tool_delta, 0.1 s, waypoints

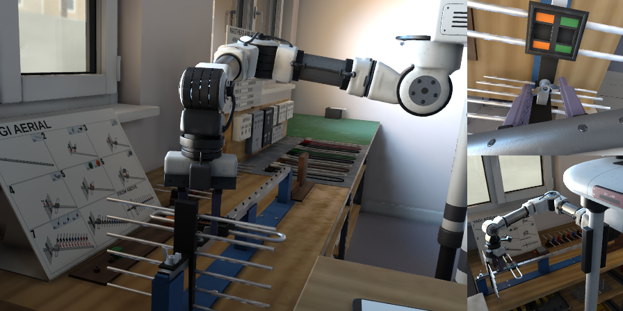R -41 276 710, 0 100 0, 100 0 4, 38. Base. Camera 410, 1 21 98, 100 -6 0

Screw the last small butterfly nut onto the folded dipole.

R500499501499501499510 B499500500
